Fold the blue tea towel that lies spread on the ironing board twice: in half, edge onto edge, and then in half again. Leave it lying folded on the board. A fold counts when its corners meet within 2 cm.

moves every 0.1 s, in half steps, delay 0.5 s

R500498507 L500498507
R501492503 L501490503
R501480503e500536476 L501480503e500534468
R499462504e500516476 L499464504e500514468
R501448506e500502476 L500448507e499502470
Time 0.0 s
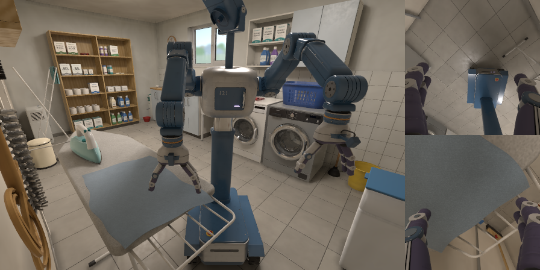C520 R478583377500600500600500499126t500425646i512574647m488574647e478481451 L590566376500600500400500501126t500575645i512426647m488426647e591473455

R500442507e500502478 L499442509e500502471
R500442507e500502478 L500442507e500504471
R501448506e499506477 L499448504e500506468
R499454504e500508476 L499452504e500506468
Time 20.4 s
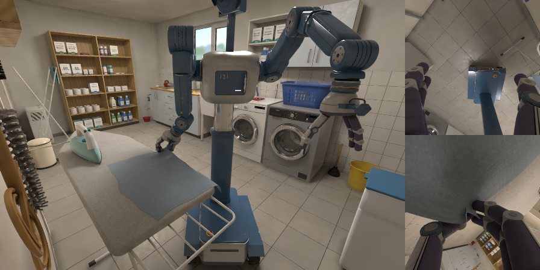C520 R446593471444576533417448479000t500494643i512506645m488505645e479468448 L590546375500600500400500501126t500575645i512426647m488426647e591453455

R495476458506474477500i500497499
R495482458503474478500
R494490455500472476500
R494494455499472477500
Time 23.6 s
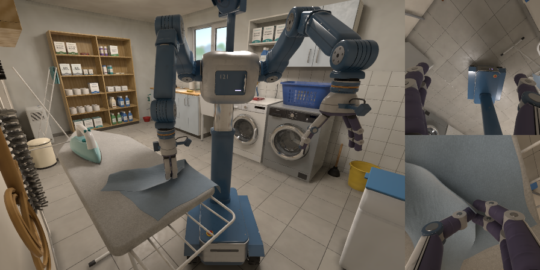C520 R472585397503600500539499408000t500496643i512509646m488505645e471461452 L590545375500600500400500501126t500575645i512426647m488426647e591453455

R544504506498464496500
R545504512499464494500
R545504516497464493500
R545506519497464493500
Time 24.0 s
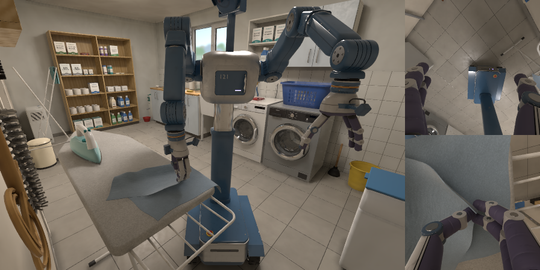C520 R482586396506600500561497421000t500496643i512509646m488505645e478462451 L590545375500600500400500501126t500575645i512426647m488426647e591453455

R547506520497464493500
R549508521497464493500
R546512524497464493500
R541516528496464492500
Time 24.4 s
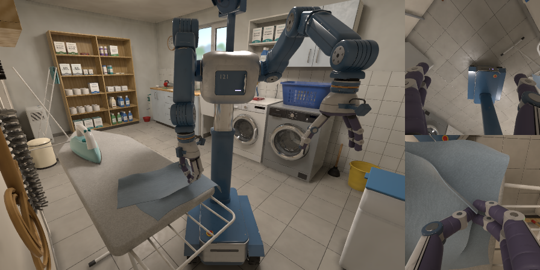C520 R491588397509600501579494439000t500496643i512509646m488505645e485463451 L590545375500600500400500501126t500575645i512426647m488426647e591453455

R539516529496466492500
R534514525497472493500
R521508519499482494500
hold
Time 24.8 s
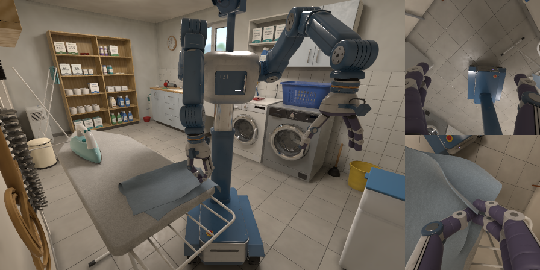C520 R500590401512599502592490461000t500496643i512509646m488505645e492464451 L590545375500600500400500501126t500575645i512426647m488426647e591453455

hold
R504496505
hold
hold
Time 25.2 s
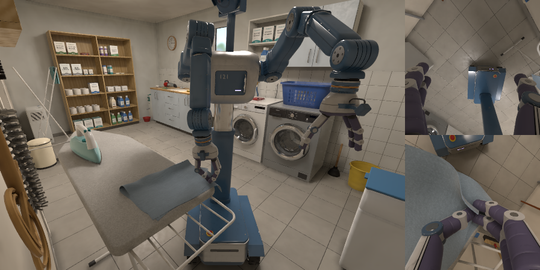C520 R506593405515599503597486480000t500496643i512509646m488505645e497465452 L590545375500600500400500501126t500575645i512426647m488426647e591453455

hold
hold
hold
hold
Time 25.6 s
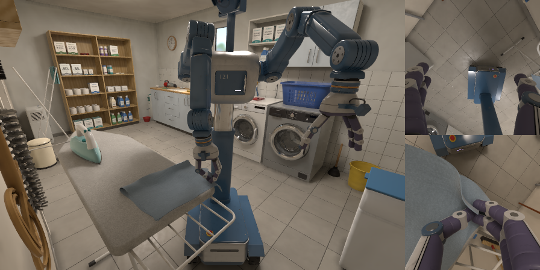C520 R506593405515599503597485480000t500496643i512509646m488505645e497465452 L590545375500600500400500501126t500575645i512426647m488426647e591453455

R508498498
R514498493
R518498491
R518498491
R513498495
hold
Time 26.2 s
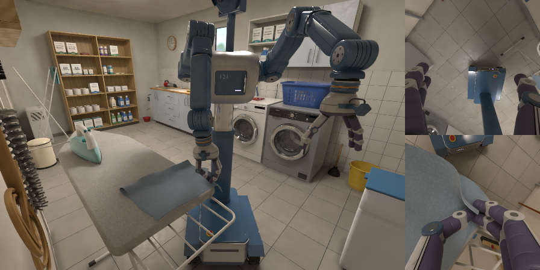C520 R507593404515599503597485480000t500496642i512509646m488505645e497466451 L590545375500600500400500501126t500575645i512426647m488426647e591453455

hold
hold
hold
hold
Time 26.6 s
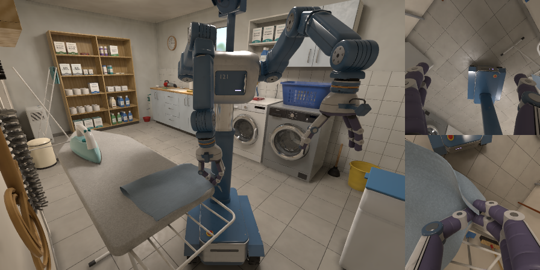C520 R509593401515599503597486480000t500496642i512509646m488505645e498467451 L590545375500600500400500501126t500575645i512426647m488426647e591453455

R505496506
hold
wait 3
Rt500491503i500510500m500511501
Rm500509500
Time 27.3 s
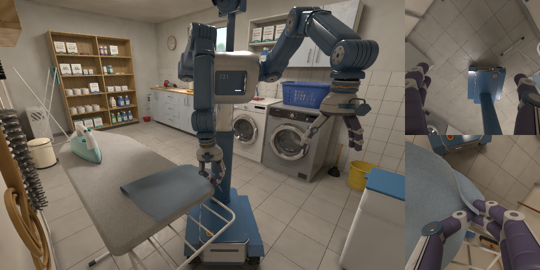C520 R510593401515599503597485480000t500496642i512509646m488505645e499467451 L590545375500600500400500501126t500575645i512426647m488426647e591453455

Ri500515504m500515504
Ri500517504m500517504
Ri500517503m500517504
Ri500513500m500514501
Ri500512499m500513500
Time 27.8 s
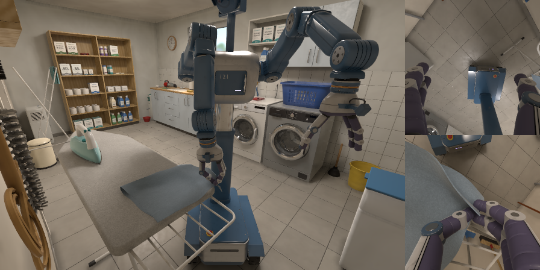C520 R510593401515599503597485480004t500491644i512514646m488511646e499467451 L590545375500600500400500501126t500575645i512426647m488426647e591453455

Ri500512499m500512499
Ri500513499m500513499
Ri500513498m500513498
Ri500512498m500513498
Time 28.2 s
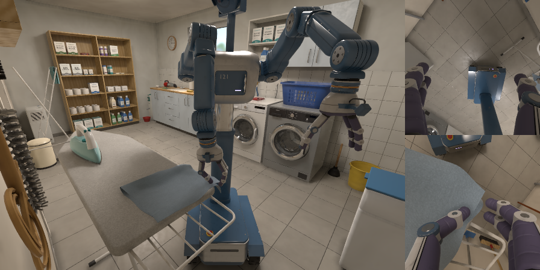C520 R510593401515599503597485480026t500488645i512532650m488529650e499467451 L590545375500600500400500501126t500575645i512426647m488426647e591453455

Rm500511498
hold
hold
hold
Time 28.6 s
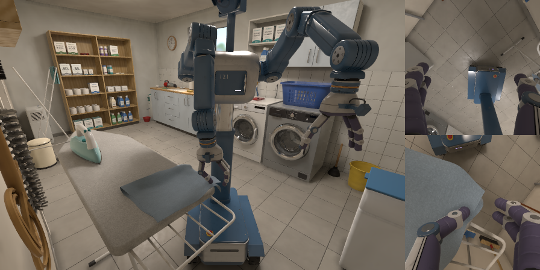C520 R510593401515599503597485480040t500488645i512546648m488543649e499467451 L590545375500600500400500501126t500575645i512426647m488426647e591453455

hold
hold
R500466510501508498500
R495438514501516498500
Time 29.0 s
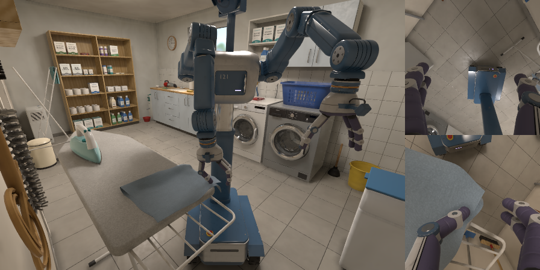C520 R510593401515599503597485480049t500488645i512554647m488554647e499467451 L590545375500600500400500501126t500575645i512426647m488426647e591453455

R492440519501524498500
R489462524502532497500
R489478524502534497500
R487482523502536497500
R488484521505536496500
R489484524505536496500
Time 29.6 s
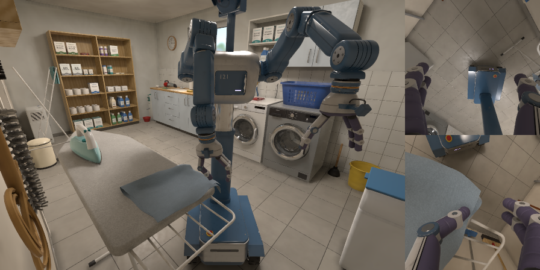C520 R509585402516599502595485473049t500488645i512554647m488554647e499460455 L590546375500600500400500501126t500575645i512426647m488426647e591453455

R490484522504536498500
R491484523503536499500
R491486520503536499500
R492488519503534499500
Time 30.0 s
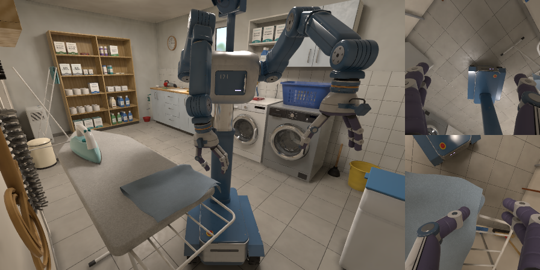C520 R505581406518598499585484450049t500488645i512554647m488554647e496455457 L590545375500600500400500501126t500575645i512426647m488426647e591453455

R494490520504536498500
R494490520503536499500
R493490522503536499500
R493488522503536499500
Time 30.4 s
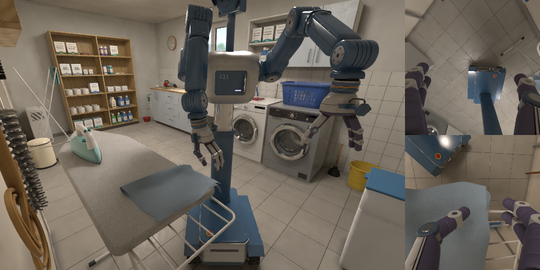C520 R503578409518598497569485429049t500488645i512554647m488554647e495451460 L590545375500600500400500501126t500575645i512426647m488426647e591453455

R493488522504536498500
R494490520503532499500
R498494513501520498500
R503498509
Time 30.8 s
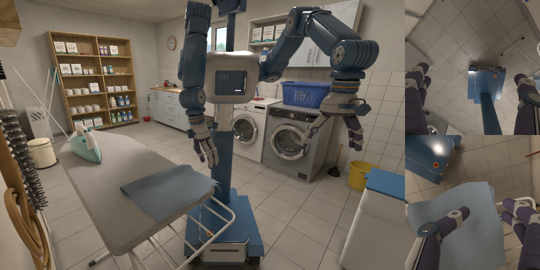C520 R500576412517598495549487414049t500488645i512554647m488554647e494448462 L590545375500600500400500501126t500575645i512426647m488426647e591453455

R504500508500502500500
R504500508500500500500
hold
hold
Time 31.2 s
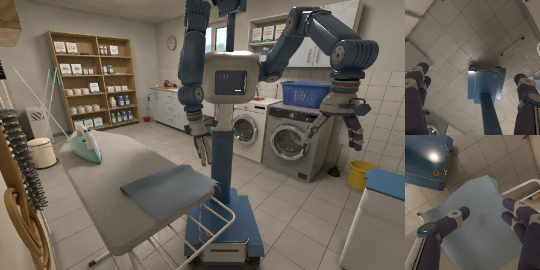C520 R498574414516598493526489404049t500488645i512554647m488554647e493445464 L590545375500600500400500501126t500575645i512426647m488426647e591453455

hold
R500504507499502502500
R488514511497506508500
R472526517494510515500
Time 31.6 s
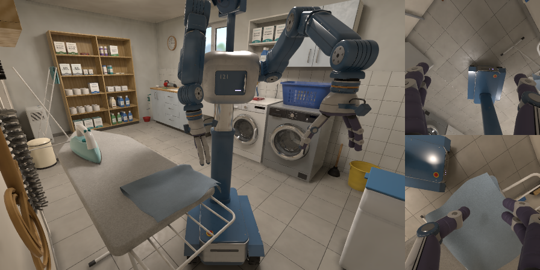C520 R498574415516598493524489404049t500488645i512554647m488554647e493445464 L590545375500600500400500501126t500575645i512426647m488426647e591453455

R458536520491516523500
R451542522486520527500
R455542527481522528500
R459536521465520522500
R472530512457516510500
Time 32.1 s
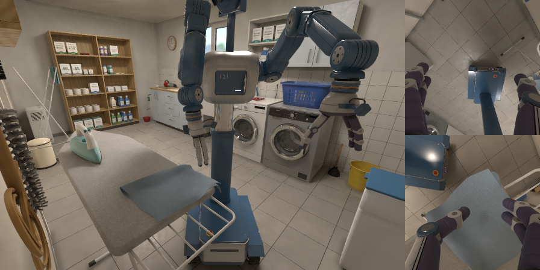C520 R494577415510599491521489403049t500488645i512554647m488554647e494446463 L590545375500600500400500501126t500575645i512426647m488426647e591453455

R499524516457512495500
R513516516460510487500
R531510519465508476500
R546504522471504468500
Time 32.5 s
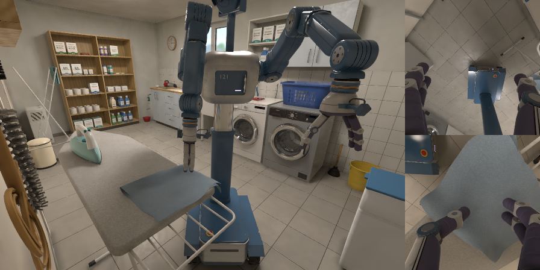C520 R481585416489597477510478403050t500488645i512554647m488554647e494451459 L590545375500600500400500501126t500575645i512426647m488426647e591453455

R552500526477502463500
R550498527485502465500
R540496523492502473500
R528496516495500482500
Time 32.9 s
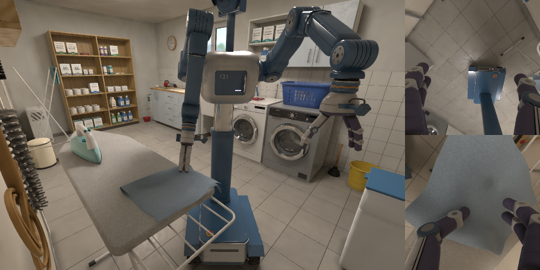C520 R483589418495588452499452412050t500488645i512554647m488554647e496457456 L590545375500600500400500501126t500575645i512426647m488426647e591453455

hold
R504500505499500497500
hold
hold
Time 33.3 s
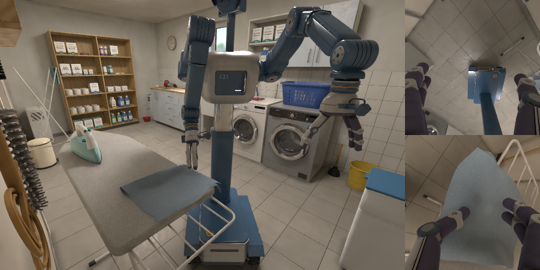C520 R493589422513581442486444419050t500488645i512554647m488554647e498462454 L590545375500600500400500501126t500575645i512426647m488426647e591453455

hold
hold
hold
R504500505
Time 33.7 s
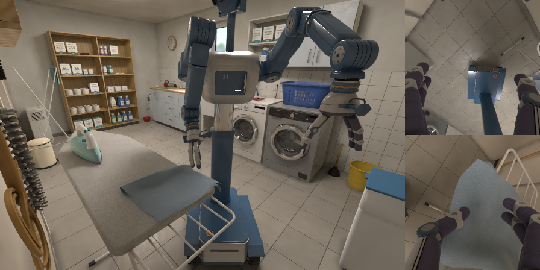C520 R494589423516579441484444419050t500488645i512554647m488554647e498463453 L590545375500600500400500501126t500575645i512426647m488426647e591453455

hold
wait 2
Rt500487500i500482500m500483500
Rt500481503i500483501m500483501
Rt500478503m500486501
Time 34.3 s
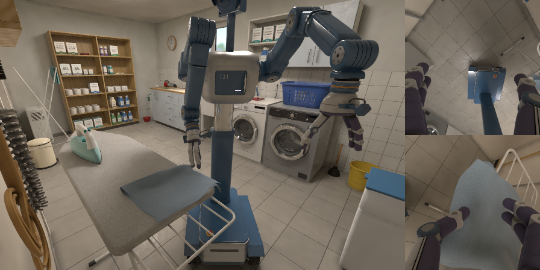C520 R495589423516579441484444419050t500488645i512554647m488554647e498463453 L590545375500600500400500501126t500575645i512426647m488426647e591453455

Rt500478502i500489501m500489501
Rt500478500i500489501m500489501
Rt500477499i500489501m500489501
Rt500481498i500488500m500489500
Rt500485498i500488499m500488499
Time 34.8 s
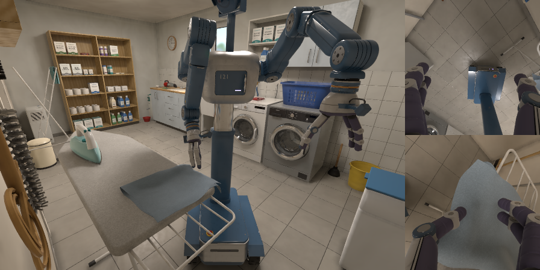C520 R495589423516579441484444419049t500475647i512540647m488541647e498463453 L590545375500600500400500501126t500575645i512426647m488426647e591453455

Rt500489499i500487499m500488499
Rt500492499i500488498m500488499
Rt500493499m500490499
Rt500493499
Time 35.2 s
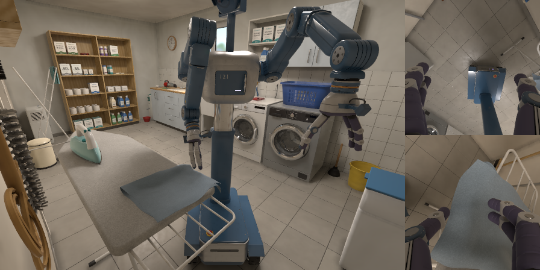C520 R495589423516579441484444419064t500448648i512529649m488529648e498463453 L590545375500600500400500501126t500575645i512426647m488426647e591453455

R502502504t500494499
R501512503
R501524503
R501530503
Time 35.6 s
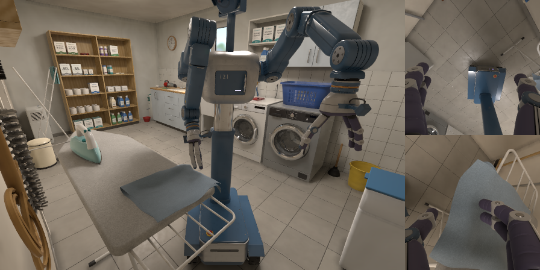C520 R495589423516579441484444419064t500435646i512515647m488516647e498463453 L590545375500600500400500501126t500575645i512426647m488426647e591453455

R499528504
R499516504
hold
R502502504
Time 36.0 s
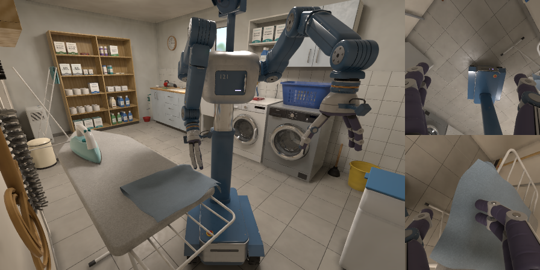C520 R495590423516580441484444419066t500428645i512512646m488511647e497465452 L590545375500600500400500501126t500575645i512426647m488426647e591453455

R502502504
hold
hold
hold
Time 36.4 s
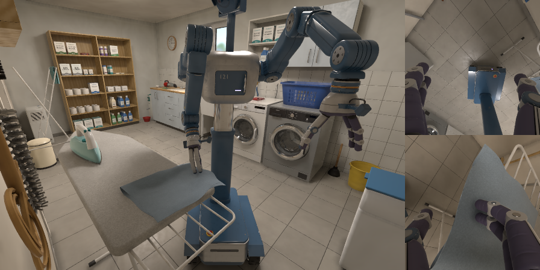C520 R494595423516579441484443419067t500428645i512512646m488511647e495469450 L590545375500600500400500501126t500575645i512426647m488426647e591453455

hold
Rt500510501i500492498m500492497
Rt500525505
Rt500526505
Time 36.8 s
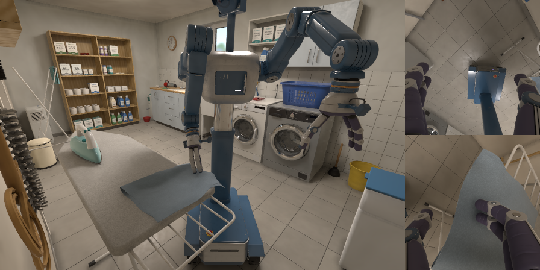C520 R494595423516579441484443419067t500428645i512512646m488512647e495469450 L590545375500600500400500501126t500575645i512426647m488426647e591453455

Rt500528502i500497499
Rt500528499
Rt500528496
Rt500527494
Rt500524493
Rt500520494
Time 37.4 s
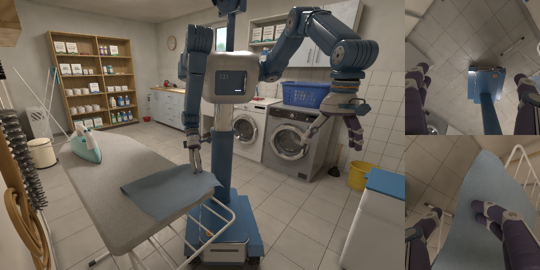C520 R494595423516579441484443419040t500451650i512505645m488511646e495469450 L590545375500600500400500501126t500575645i512426647m488426647e591453455

Rt500516495
hold
hold
hold
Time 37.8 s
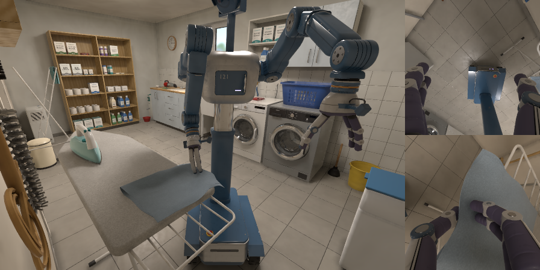C520 R494595423516579441484443419008t500483646i512504645m488511646e495469450 L590545375500600500400500501126t500575645i512426647m488426647e591453455

hold
hold
hold
hold
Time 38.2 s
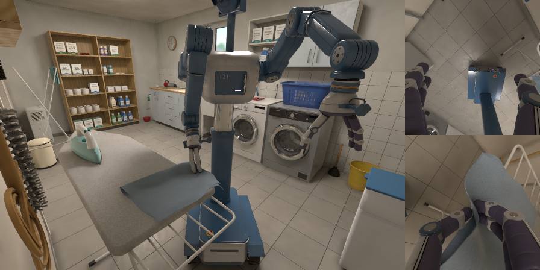C520 R494595423516579441484443419001t500492644i512509646m488512647e495469450 L590545375500600500400500501126t500575645i512426647m488426647e591453455

hold
R498474499504510498500
R496448492509520494500
R492436487511526491500
R489444485511526491500
R481454478518524495500
R478462473524520500500
R485476480518512502500
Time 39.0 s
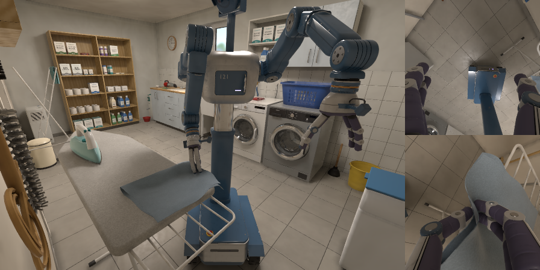C520 R494592422514580442480445419000t500493644i512509646m488511647e498463453 L590546375500600500400500501126t500575645i512426647m488426647e591453455

R495490494506506502500
R502498504
hold
hold
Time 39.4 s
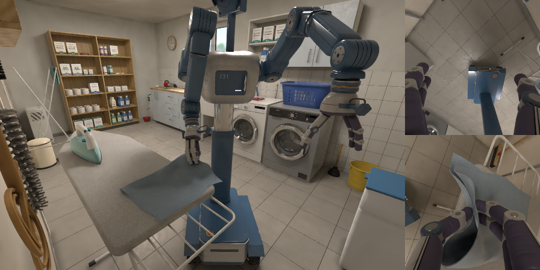C520 R490581418508586449463455419000t500493644i512510646m488511646e496449461 L590545375500600500400500501126t500575645i512426647m488426647e591453455

R501500503
R495500497503502502500
R487500487508508506500
R478496475514514507500
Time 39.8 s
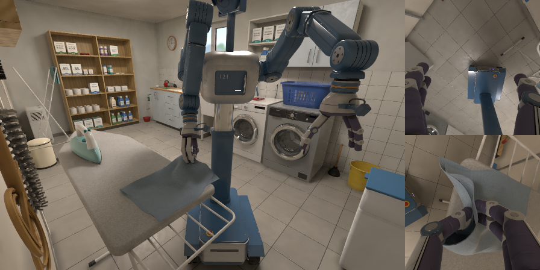C520 R489579416505588454460459418000t500493644i512510646m488511646e496448462 L590545375500600500400500501126t500575645i512426647m488426647e591453455

R474492470520520509500
R473486469523522509500
R478478473525524505500
R485474480525522502500
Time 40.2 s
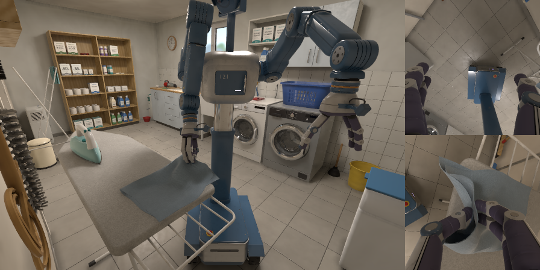C520 R488580415504589455459460418000t500493644i512510646m488511646e495448462 L590545375500600500400500501126t500575645i512426647m488426647e591453455

R493474488521516502500
R499480494513510502500
hold
hold
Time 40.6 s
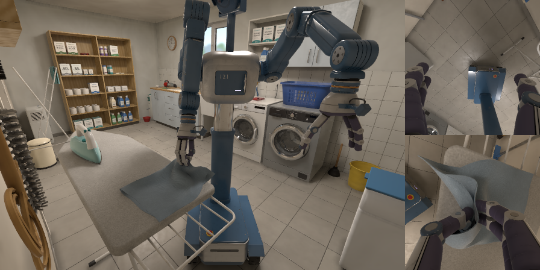C520 R482578409494595469450470419000t500493644i512510646m488511646e490446462 L590545375500600500400500501126t500575645i512426647m488426647e591453455

hold
R502498504501500498500
R501498503
R490498490511506495500
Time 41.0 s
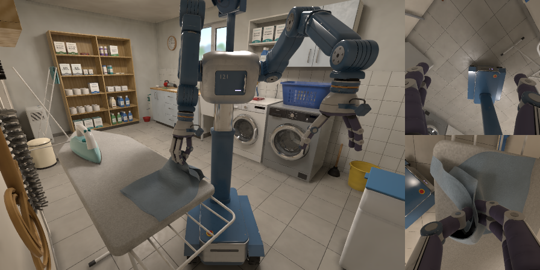C520 R480574406490598482441479422000t500493644i512510646m488511646e489446463 L590545375500600500400500501126t500575645i512426647m488426647e591453455

R475496476521512490500
R459496460526518486500
R451500452523522487500
R449504453517522490500
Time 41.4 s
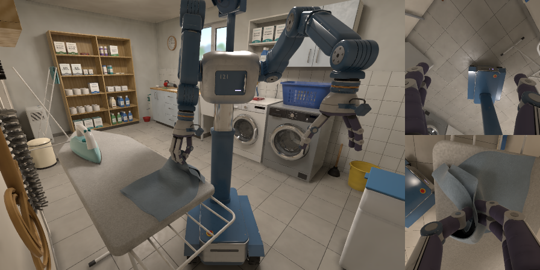C520 R480574406490598483441480422000t500493644i512510646m488511646e489446463 L590545375500600500400500501126t500575645i512426647m488426647e591453455

R457506461509520494500
R473504476504512498500
hold
hold
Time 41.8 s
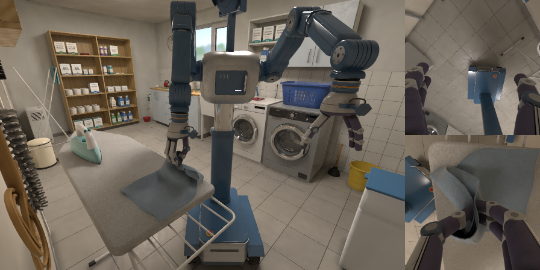C520 R475574400496600497433496426000t500493644i512510646m488511646e475452457 L590545375500600500400500501126t500575645i512426647m488426647e591453455

hold
hold
hold
R498498503
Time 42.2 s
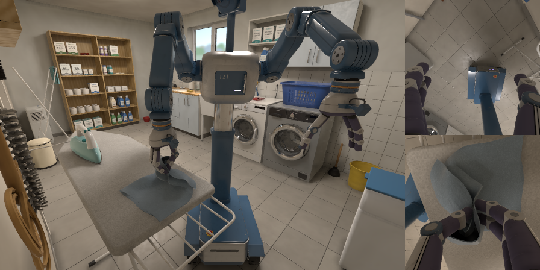C520 R467575393501600505425504434000t500493644i512510646m488510646e469459453 L590545375500600500400500501126t500575645i512426647m488426647e591453455

R496496502
hold
hold
R499498504
hold
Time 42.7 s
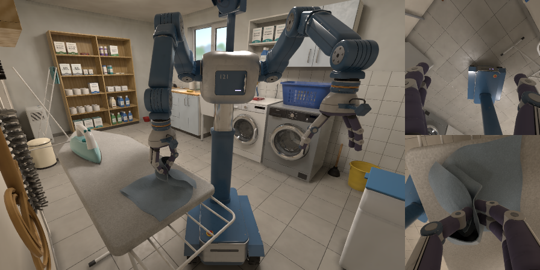C520 R467575393501600504425503434000t500493644i512510646m488510646e469459453 L590545375500600500400500501126t500575645i512426647m488426647e591453455

R499496502500506500500
R498490499502520501500
R498484496502532501500
R497484493501536503500
R496484492501536503500
R496484492503536502500
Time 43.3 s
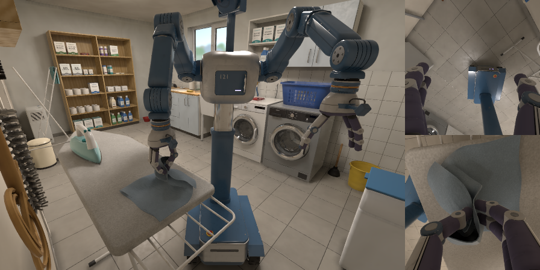C520 R467575392501600504425503434000t500493644i512510646m488510646e469459453 L590545375500600500400500501126t500575645i512426647m488426647e591453455

R496484492503536502500
R496488492503536502500
R494490491502536504500
R494490491502536504500
